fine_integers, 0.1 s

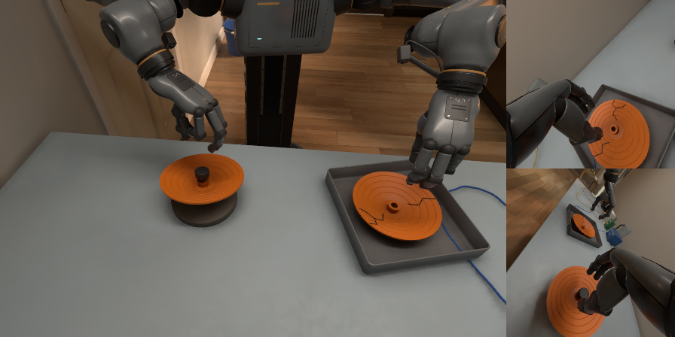R 528 -234 135, 15 -3 -99, 50 86 5, 50, tips 17 13 124, 27 80 124, 6 80 125, -13 40 67. L 642 151 137, 1 0 -100, -93 37 0, 40, tips 17 -18 124, 26 -75 124, 6 -75 124, -13 -41 67. Base. Camera 976 -170 517, -68 6 -73, 9 100 0
52808,-23391,13503,7867,28830,186,5040,1692,1321,12358,2657,7997,12427,560,8026,12451,-1313,4049,6670,64189,15082,13687,-17580,25948,-16,4011,1717,-1844,12363,2613,-7529,12448,560,-7483,12435,-1313,-4054,6662,0,0,0

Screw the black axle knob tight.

50402,-23301,15977,10056,28757,82,4989,1702,1271,12378,2652,8041,12430,560,8012,12451,-1330,4048,6688,64144,15093,13710,-17576,25941,-24,4040,1726,-1855,12365,2616,-7534,12445,560,-7490,12431,-1324,-4069,6603,2,0,1
